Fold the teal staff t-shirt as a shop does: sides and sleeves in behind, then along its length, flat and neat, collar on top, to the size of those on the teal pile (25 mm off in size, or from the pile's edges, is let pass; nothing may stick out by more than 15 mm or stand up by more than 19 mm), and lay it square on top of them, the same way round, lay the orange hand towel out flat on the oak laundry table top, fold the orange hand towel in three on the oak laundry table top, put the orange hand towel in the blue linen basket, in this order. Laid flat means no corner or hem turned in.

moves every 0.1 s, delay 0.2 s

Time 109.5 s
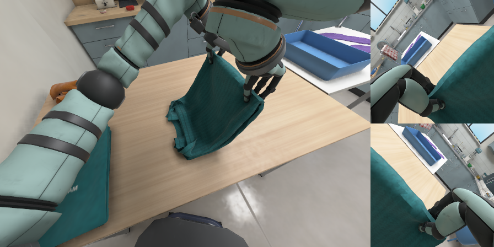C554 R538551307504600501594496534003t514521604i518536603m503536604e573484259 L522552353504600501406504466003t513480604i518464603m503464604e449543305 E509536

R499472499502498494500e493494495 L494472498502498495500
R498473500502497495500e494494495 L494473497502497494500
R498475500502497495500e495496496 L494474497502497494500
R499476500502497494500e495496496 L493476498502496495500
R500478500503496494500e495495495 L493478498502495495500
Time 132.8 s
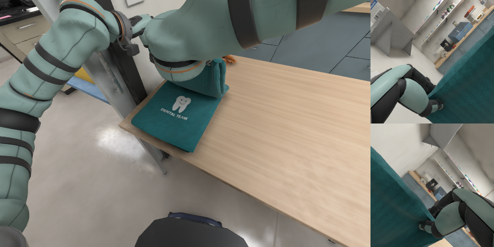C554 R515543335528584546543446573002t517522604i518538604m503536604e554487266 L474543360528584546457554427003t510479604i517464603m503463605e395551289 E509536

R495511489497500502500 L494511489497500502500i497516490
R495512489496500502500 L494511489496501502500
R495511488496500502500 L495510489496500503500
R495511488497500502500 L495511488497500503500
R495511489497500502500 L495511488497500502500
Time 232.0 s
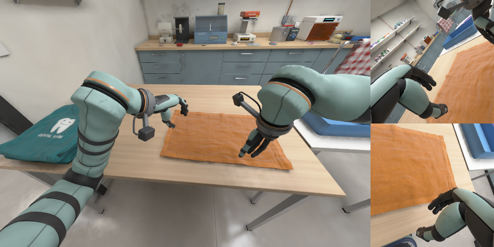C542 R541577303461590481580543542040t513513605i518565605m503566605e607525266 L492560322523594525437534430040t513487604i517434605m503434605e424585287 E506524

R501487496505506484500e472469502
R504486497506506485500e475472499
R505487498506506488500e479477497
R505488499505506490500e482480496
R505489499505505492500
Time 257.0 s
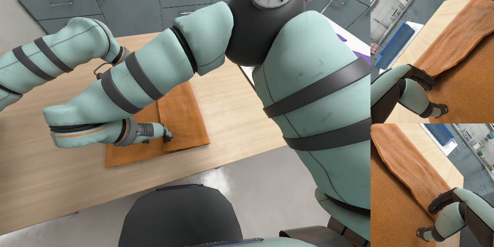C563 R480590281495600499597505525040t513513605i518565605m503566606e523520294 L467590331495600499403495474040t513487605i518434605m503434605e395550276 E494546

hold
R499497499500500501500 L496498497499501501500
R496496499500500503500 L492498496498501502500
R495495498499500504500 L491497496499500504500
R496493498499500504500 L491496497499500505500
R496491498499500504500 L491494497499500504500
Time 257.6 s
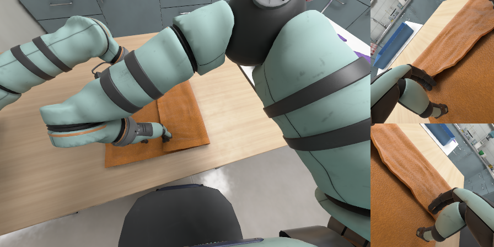C563 R479590281493600499597507525040t513513605i518565605m503566606e523520294 L465590330494600498403494475040t513487605i518434605m503434605e394549276 E494546

R497489498499500505500e506500503 L491492496499500504500
R498487499499500505500e508500504 L493488497499500505500
R498484498499500504500 L496484498499500505500
R499482498499500503500 L498480498499500504500e503484503
R500481499499500502500 L499477498
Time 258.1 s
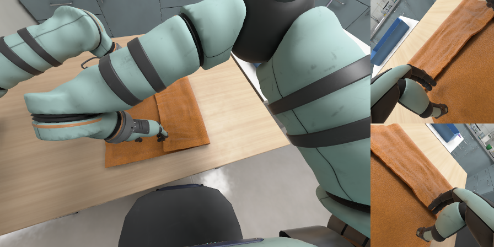C563 R476585280485599496596515525040t513513605i518565605m503566606e526519295 L460587329485599496404485476040t513487605i518434605m503434605e393545275 E494546

R501482499 L500478499499500501500
R501484499 L500480499
R501487499 L501484499
R501490499 L501488499
hold
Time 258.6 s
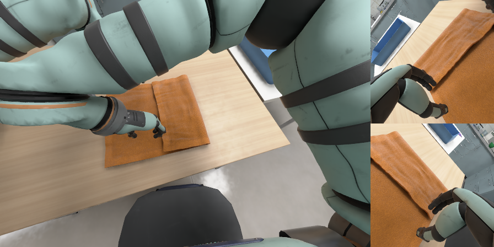C563 R475576280482598495595519525040t513513605i518565605m503566606e528513295 L459576328482598495405481476040t513487605i518434605m503434605e394537275 E494546

L501497499
hold
hold
R501498499 B499504500
B498516500
B495532500
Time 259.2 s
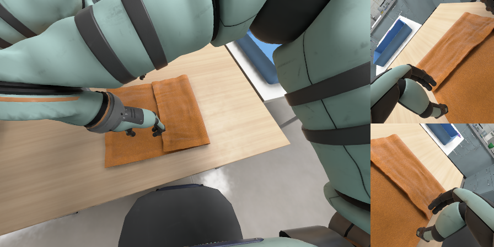C563 R475574280482598495595519525040t513513605i518565605m503566606e528512294 L459573328482598495405481476040t513487605i518434605m503434605e394535275 E494546

R495499498501500500500 B493543500
B493547500
B494544500
B495532500
R506499501 B497516500
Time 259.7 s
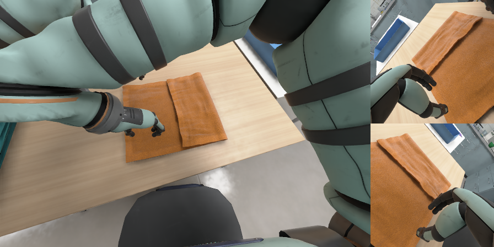C563 R475573280482598496595519525040t513513605i518565605m503566606e529511294 L458573328482598495405481476040t513487605i518434605m503434605e394535275 E494546

hold
hold
hold
hold
hold
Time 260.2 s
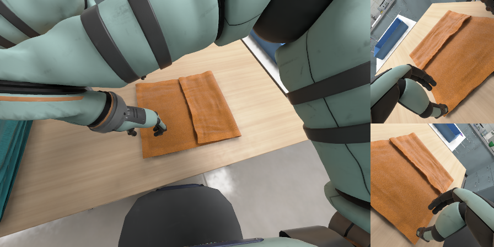C563 R476573280481598496595520525040t513513605i518565605m503566606e529512294 L459573328481598494405480476040t513487605i518434605m503434605e394535276 E494546

L500498499
hold
hold
hold
hold
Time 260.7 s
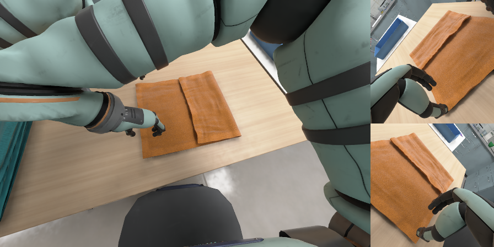C563 R475573280481598496595519525040t513513605i518565605m503566606e529512294 L459573328482598495405481476040t513487605i518434605m503434605e394535276 E494546

Re501504502
Re501512505
L502499499
R501503500501500498500 L504503501501500498500
R501508500501500496500 L506508502501500496500
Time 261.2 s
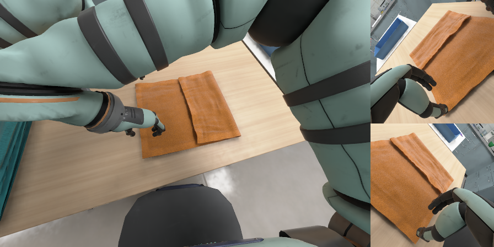C563 R475573280481598496595519525040t513513605i518565605m503566606e529514295 L459573328482598495405481476040t513487605i518434605m503434605e394535276 E494546

R500512501501500494500 L506512502502500494500
R500516502502500493500 L506515502503500493500
R500517500502500493500 L505517502503499493500
R500518499502500493500 L504518501502499493500
R501519500501500495500e489517499 L502519499501500494500
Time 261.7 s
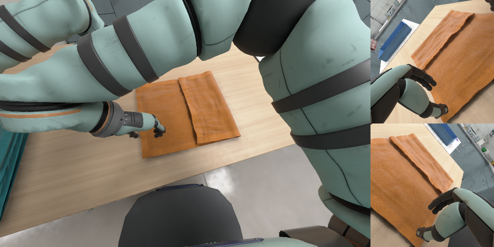C563 R475579281490599498596510525040t513513605i518565605m503566606e524516293 L461579330490599497404490476040t513487605i518434605m503434605e393541275 E494546

R501519499501500497500e494523503 L501519499501500496500
R501517499501500498500e495519502 L501518499501500498500
R501514499 L501514499
R501507499500500499500 L501506499
hold
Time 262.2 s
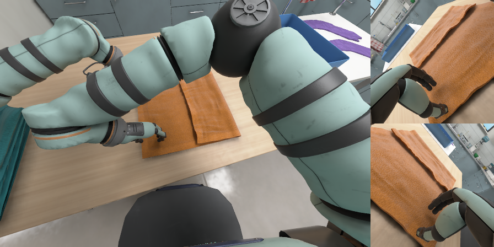C563 R475590281499600500597501525040t513513605i518565605m503566606e518524292 L462591330499600500403499475040t513487605i518434605m503434605e391550273 E494546

hold
hold
R501500500 L501500499500500499500
R501501499 L501501499
R501501499 L501501499
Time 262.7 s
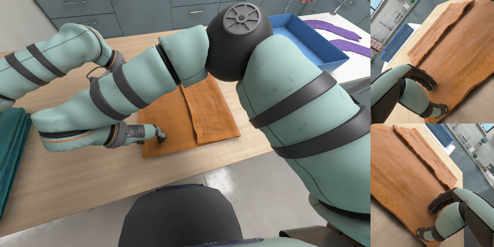C563 R475593281500600500597500525040t513513605i518565605m503566606e518526292 L462593330499600500403499475040t513487605i518434605m503434605e391551273 E494546

R501501499 L501501499
L501502499
L501503499
hold
R501501500 Lt500499500
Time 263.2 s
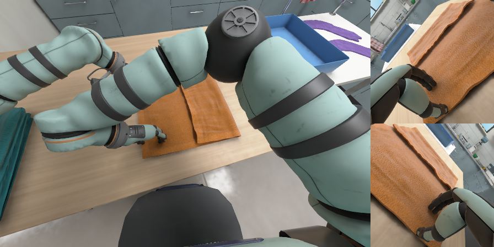C563 R475593281500600500597500525040t513513605i518565605m503566605e517526293 L462594331501600500403501475040t513487605i518435605m503435605e391552272 E494546

Rt499500500m500499500
L501502499
Ri500500501
R501500499 Lt501498499
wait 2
Li500499500
Rt500503500i500495500m500497500 L500501499t500497500i500502500m500502500
Rt500505500i500493500m500495500 L500501499500500501500t500495500i500504500m500505500
Rm500495500 L501502499t500496501
Rt500505500i500492499m500495500 Lt500496501i500505500m500505500
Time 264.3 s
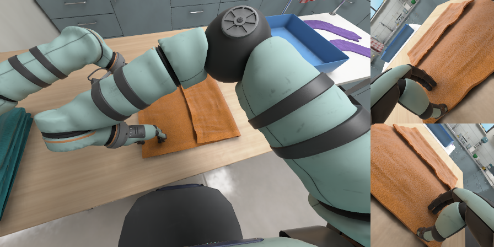C563 R475593281501600500597499525039t513513605i518565606m503565605e517526293 L462594331501600500403501475038t513486604i518435605m503435605e391553273 E494546

Rt500504500i500492499m500495500 Lt500496500i500504500m500505500
R500501500t500504500i500492499m500495500 Li500504500m500505500
Rt500505500m500495500 Lt500495500i500504500m500505500
Rt500505500i500495500m500495500 Li500505500m500505500
Rt500505500i500495500m500495500 L500501499t500496500m500505500
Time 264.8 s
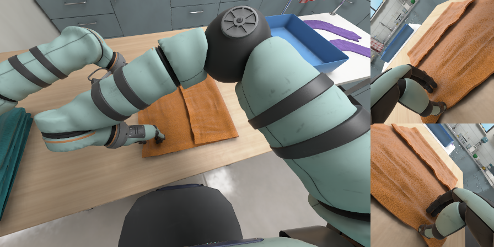C563 R475594281501600500597499525025t513519605i518555605m504558605e517526293 L462594331500600501403500475029t513482604i518440605m503442605e391553273 E494546

Rt500506500i500495500m500495500 Lt500495500i500505500m500505500
Rt500506500i500494500m500495500 L500502499t500495500i500505500m500505500
R501501499t500506500i500494500m500495501 Lt500495500i500505500m500505500
Rt500506499i500494499m500495500 Lt500495500i500505500m500505500
Rt500507499i500493499m500495500 Lt500494500i500505500m500505500
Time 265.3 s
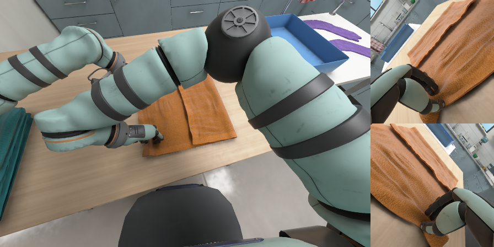C563 R475593281500600500597500525012t513525605i518549606m504551605e517526293 L462594331500600501403500475018t513477605i517445605m503448605e391553273 E494546

Rt500507500i500493499m500494500 Lt500494500i500505500m500505500
Rt500502500m500494500 Lt500494500i500506500m500505500
Rt500502499i500498499m500494499 Lt500493500i500506500m500506500
R500501500t500511497i499493498m500496498 L500502500t500492499i500507499m500506499
Rt501523492i498487494m500493496 Lt500496499i500508499m500506500
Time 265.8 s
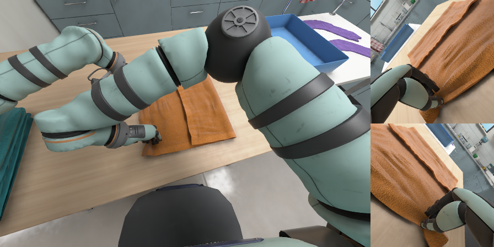C563 R475593281500600500597500525004t513528606i518544606m503545606e517526293 L462594331500600501403500475007t513472605i517452606m503454606e391553273 E494546

Rt503534485i497481490m501491494 Li500508498m500506499
Rt504536482i497478488m501490494 L500501499t501487497m501504498
Lt502475491i499513494m501507495
L500502499t504464483i498519490m501510493
L500502499t504462481i496521489m501513493
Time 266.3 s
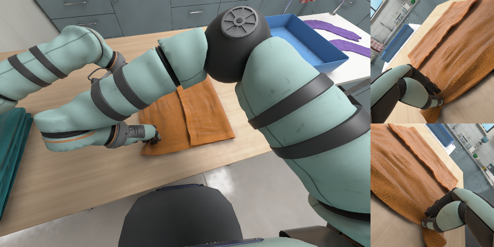C563 R475594281500600500597500525000t514530605i519542605m504542605e517526293 L463593331500600501403500475002t513473606i518457606m503459607e391552273 E494546

R502501499 Li494519490
Li496520489
L501501500i497521489
R501502500
hold
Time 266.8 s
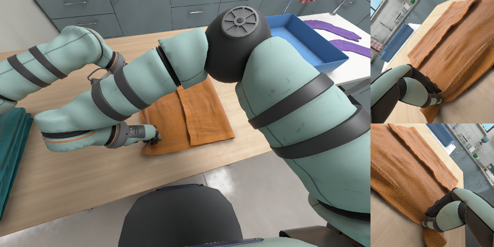C563 R475594281500600500597500525000t513531605i518542606m504542605e517526293 L462593331500600500403500475000t512470606i518458605m503459606e391552273 E494546

hold
R501501500 L500502500
hold
hold
hold
L501501500
hold
hold
L500502500
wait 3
R502502500
hold
hold
R502499500 L501499500
R503496500500500501500 L502496500
R504492500 L504492501
R506488500 L506487500500500501500
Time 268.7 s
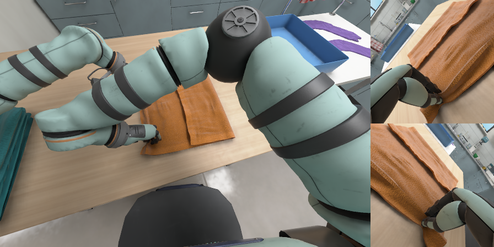C563 R475593281500600500597500525000t513531605i518542606m504542605e518526293 L462593331500600500403500475000t512470606i518458605m503459606e391552273 E494546

R508485500 L508484500
R510484500500500501500 L510484501
R511484501 L511484501499500501500
R512485502500500501500 L511485502
R512486502 L512486503500500501500
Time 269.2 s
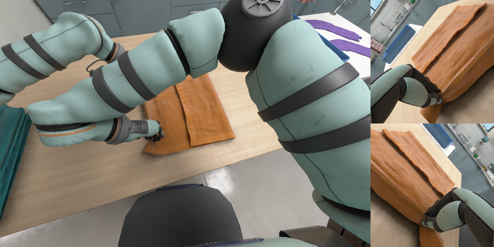C563 R478587282498600500597501525000t514531605i518542606m504542605e522521294 L466587331499600500403499475000t512470606i518458605m503459606e393549275 E494546

R512486502499500501500 L513486502500500502500
R514487502499500501500 L513486502
R515488502500500501500 L514487502500500501500
R515488502500500501500 L515488502
R515489503500500501500 L515489503500500502500
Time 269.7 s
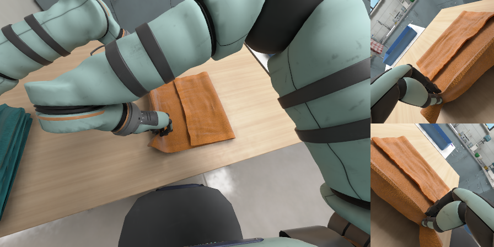C563 R485580283496600499597504525000t514531605i518542606m504542605e530516296 L472580333497600499403496475000t512470606i518458605m503459606e399544279 E494546

R516490503499500501500 L516490503
R517491502499500502500 L517491503500500502500
R517492503e521499505 L517492503
R517493503500500501500 L517493503500500501500
R517495503500500502500 L518495504500500502500
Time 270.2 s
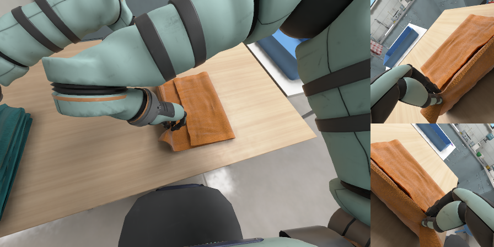C563 R493574285493600498596507525000t514531605i518542606m504542605e540512298 L480574335493600498403493475000t512470606i518458605m503459606e406540284 E494546

R518497503 L518496504500500502500
R519499503499500501500 L518498503500500502500
R518500503499500501500 L518500503
R517502503499500502500 L517502503500500502500
R517504503 L516504503
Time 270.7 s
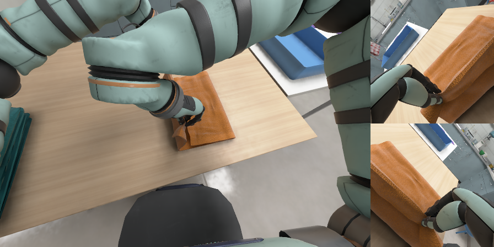C563 R502572288490599498596510525000t514531605i518542606m504542605e551511300 L489572337490599497404490475000t512470606i518458605m503459606e416537288 E494546

R517506503500500501500 L516506503500500501500
R515507503500500501500 L516507503500500502500
R515508502500501501500 L515508503
R514510502500501501500 L514509502500500501500
R513510502499500501500 L513510502500500501500
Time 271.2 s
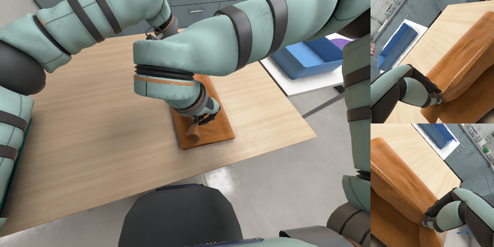C563 R511575290487599497596513525000t514531605i518542606m504542605e562513301 L498575340487599496404486475000t512470606i518458605m503459606e426538291 E494546

R513511502499500502500 L512511503500500501500
R513511502 L512511502500500501500
R512511501500500501500e515514501 L512511501500500501500
R509510501e512512501 L510510501
R507509501 L507509501501500501500
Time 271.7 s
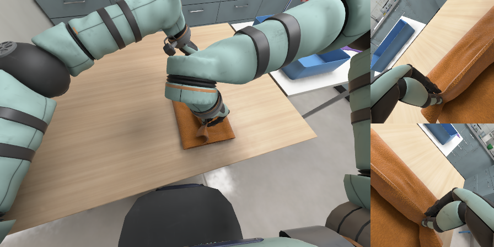C563 R519582292484599496596516524000t514531605i518542606m504542605e571517301 L506582342485599496404484475000t512470606i518458605m503459606e434541293 E494546

R505507500 L505507500
R504504500500500501500 L503503500
L501501499500500500500
L500499499
hold
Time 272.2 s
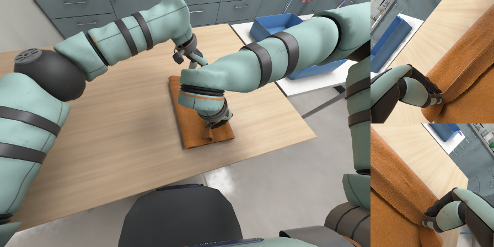C563 R523588293483598496595518524000t514531605i518542606m504542605e576522301 L510588343483599496405483475000t512470606i518458605m503459606e439543293 E494546

hold
hold
R501499499500499499500 L501498499
R503499500 L503498499
R505499500 L505498500
R505498500 L505498500
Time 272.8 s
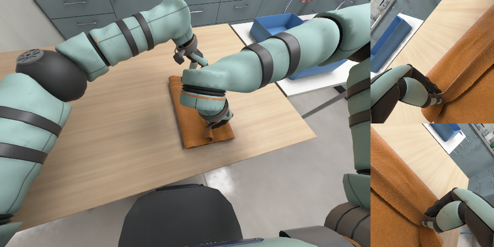C563 R523588293483598496595517525000t514531605i518542606m504542605e576522301 L510588343483599496405483475000t512470606i518458605m503459606e440544293 E494546

R503498499
hold
hold
hold
hold
